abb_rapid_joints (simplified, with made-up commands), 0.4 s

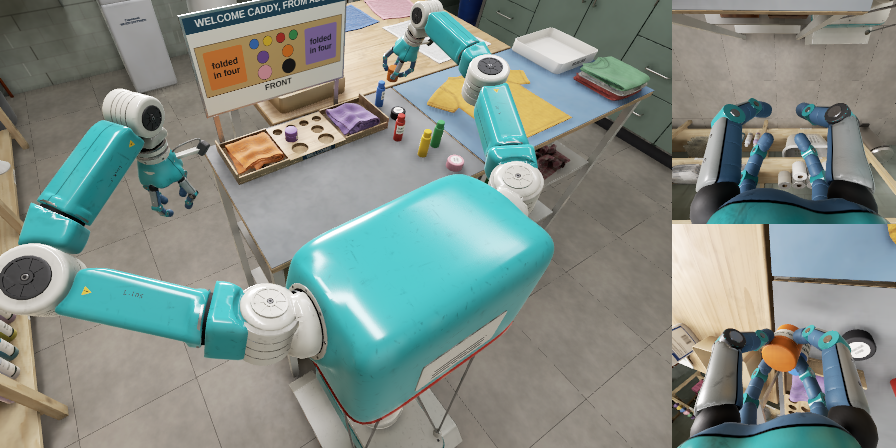R joints 96 57 -81 33 106 -77 -138, 682 -466 108, 36 8 -93, -66 72 -20, 33, tips 0 -24 123, 22 0 123, 0 23 123, -25 0 123. L joints 90 78 -55 107 -70 107 -82, 421 316 158, -1 -1 -100, -72 -70 1, 40, tips 0 27 123, 27 0 123, 0 -27 123, -27 0 123. Torso joints 324. Base. Camera -200 326 747, 52 -35 -78, -53 -85 2
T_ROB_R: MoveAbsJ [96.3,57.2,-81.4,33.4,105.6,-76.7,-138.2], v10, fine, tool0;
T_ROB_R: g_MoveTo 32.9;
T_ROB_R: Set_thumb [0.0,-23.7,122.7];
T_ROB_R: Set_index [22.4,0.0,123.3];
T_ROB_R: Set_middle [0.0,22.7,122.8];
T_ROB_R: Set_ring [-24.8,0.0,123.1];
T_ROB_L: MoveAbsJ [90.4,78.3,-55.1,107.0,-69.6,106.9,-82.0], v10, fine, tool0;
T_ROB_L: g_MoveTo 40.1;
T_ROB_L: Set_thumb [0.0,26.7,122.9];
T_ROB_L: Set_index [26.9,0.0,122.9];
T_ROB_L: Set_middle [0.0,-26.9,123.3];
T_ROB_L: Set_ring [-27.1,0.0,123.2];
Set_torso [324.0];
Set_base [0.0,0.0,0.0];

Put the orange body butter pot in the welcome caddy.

T_ROB_R: MoveAbsJ [102.8,58.7,-86.5,50.5,105.7,-76.5,-121.7], v300, fine, tool0;
T_ROB_R: g_MoveTo 17.9;
T_ROB_R: Set_thumb [0.0,-12.0,117.7];
T_ROB_R: Set_index [5.4,0.0,115.2];
T_ROB_R: Set_middle [0.0,6.7,115.6];
T_ROB_R: Set_ring [-7.3,0.0,115.8];
T_ROB_L: g_MoveTo 40.2;
T_ROB_L: Set_thumb [0.0,27.2,123.1];
T_ROB_L: Set_index [27.5,0.0,123.5];
T_ROB_L: Set_middle [0.0,-26.5,123.2];
T_ROB_L: Set_ring [-27.3,0.0,123.5];
